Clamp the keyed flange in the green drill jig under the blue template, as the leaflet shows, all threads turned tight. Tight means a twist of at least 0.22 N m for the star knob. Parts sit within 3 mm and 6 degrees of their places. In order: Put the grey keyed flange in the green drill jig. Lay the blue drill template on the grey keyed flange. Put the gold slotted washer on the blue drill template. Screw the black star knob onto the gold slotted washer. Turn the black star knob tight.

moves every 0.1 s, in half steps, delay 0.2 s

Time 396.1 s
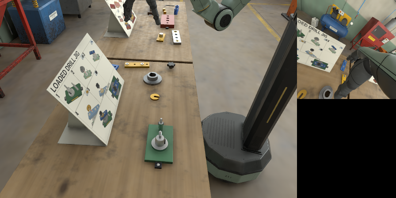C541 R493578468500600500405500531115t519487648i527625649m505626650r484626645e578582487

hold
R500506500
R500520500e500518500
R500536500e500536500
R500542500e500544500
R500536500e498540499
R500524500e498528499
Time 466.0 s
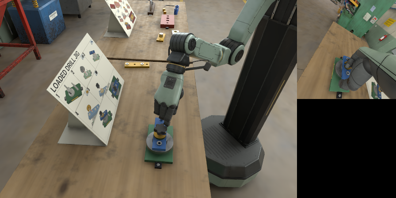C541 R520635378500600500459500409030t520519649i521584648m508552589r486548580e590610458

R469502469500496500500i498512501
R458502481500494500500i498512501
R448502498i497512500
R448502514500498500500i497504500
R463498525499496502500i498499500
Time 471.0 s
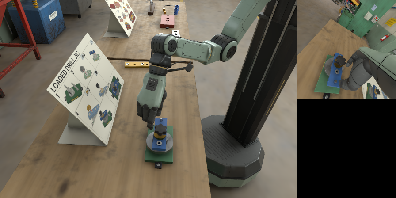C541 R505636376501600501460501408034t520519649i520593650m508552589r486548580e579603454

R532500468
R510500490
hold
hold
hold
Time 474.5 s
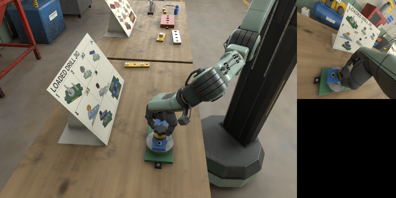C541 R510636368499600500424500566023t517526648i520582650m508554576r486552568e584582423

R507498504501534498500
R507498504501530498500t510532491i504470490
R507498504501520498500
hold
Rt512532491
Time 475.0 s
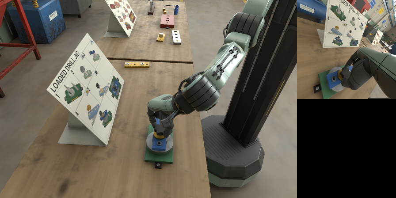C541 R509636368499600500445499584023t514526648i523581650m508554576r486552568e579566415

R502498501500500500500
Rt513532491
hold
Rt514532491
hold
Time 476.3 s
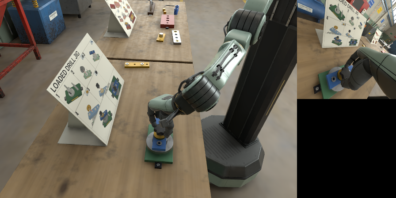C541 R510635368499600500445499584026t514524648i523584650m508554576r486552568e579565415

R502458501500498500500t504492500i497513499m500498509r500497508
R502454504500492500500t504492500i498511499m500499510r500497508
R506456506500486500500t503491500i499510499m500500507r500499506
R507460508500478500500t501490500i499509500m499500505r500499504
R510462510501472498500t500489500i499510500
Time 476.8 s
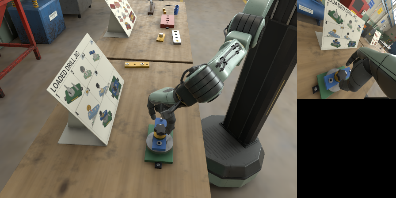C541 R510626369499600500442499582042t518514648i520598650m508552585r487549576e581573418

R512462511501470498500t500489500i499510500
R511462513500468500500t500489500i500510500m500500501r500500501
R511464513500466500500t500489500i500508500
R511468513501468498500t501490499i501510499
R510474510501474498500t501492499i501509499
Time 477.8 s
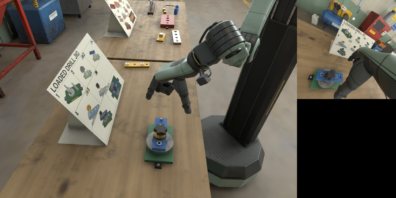C541 R515610374500600500412500548083t520487647i520625648m508552590r487548580e587590428

hold
hold
R499500502
hold
hold
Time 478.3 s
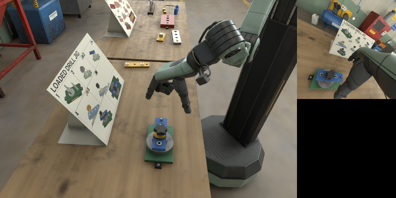C541 R515610374500600500412500548083t520487647i520625648m508552590r487548580e587590428

hold
hold
hold
hold
hold
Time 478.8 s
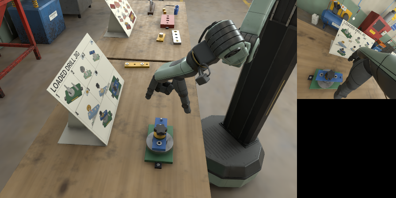C541 R515610374500600500412500548083t520487647i520625648m508552590r487548580e587590428

done
